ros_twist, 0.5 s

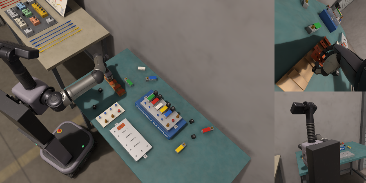R 526 -191 880, 0 0 -100, -27 -96 0, 12, tips 14 21 91, 15 55 92, 6 37 56, -8 34 50. Base. Camera -220 -848 2323, 45 24 -86, 52 -85 4

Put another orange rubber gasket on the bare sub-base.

twist: {linear: {x: -0.101, y: -0.117, z: 0.021}, angular: {x: -0.01, y: 0.01, z: 1.03}}
gripper: {position: 0.000}
thumb: {thumb_x: 0.000, thumb_y: 0.000, thumb_z: 0.000}
index: {index_x: 0.000, index_y: 0.000, index_z: 0.000}
middle: {middle_x: 0.000, middle_y: 0.001, middle_z: -0.006}
ring: {ring_x: 0.000, ring_y: 0.002, ring_z: -0.004}
cmd_vel: {linear: {x: 0.000, y: 0.000}, angular: {z: 0.000}}
